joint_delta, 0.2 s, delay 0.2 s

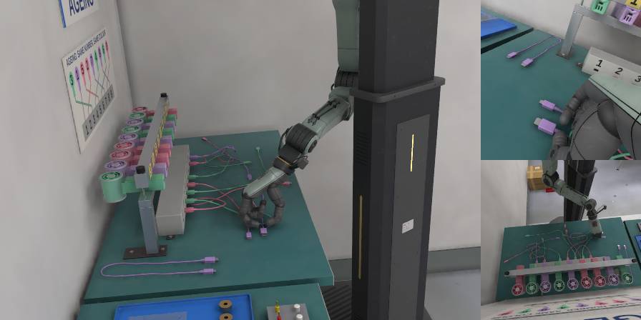R joints -112 -12 97 -25 -51 69, -42 416 5, -26 16 -95, 50 86 0, 4, tips 22 40 129, 24 73 131, 8 52 89, -13 48 80. Torso joints 779. Base. Camera -1086 1090 713, 80 -47 -38, -53 -84 -7

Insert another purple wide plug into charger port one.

R500504480494515510499t500500500i500501500m500500500r500499500 B500500500
